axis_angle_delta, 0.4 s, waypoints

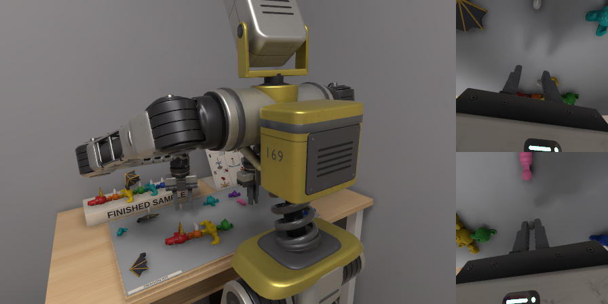R 316 -138 72, 0 0 -100, -1 -100 0, 12. L 423 97 75, -1 0 -100, -35 -94 0, 39. Base. Camera -405 377 516, 83 -48 -27, -51 -86 -4

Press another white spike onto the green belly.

right position: -1.7 10.9 1.0; rotation: -0.26 -0.82 -0.52 0.1; gripper: 0.0
left position: 5.1 2.8 0.0; rotation: -0.01 0.00 -1.00 39.6
base: 0.0 0.0 0.0
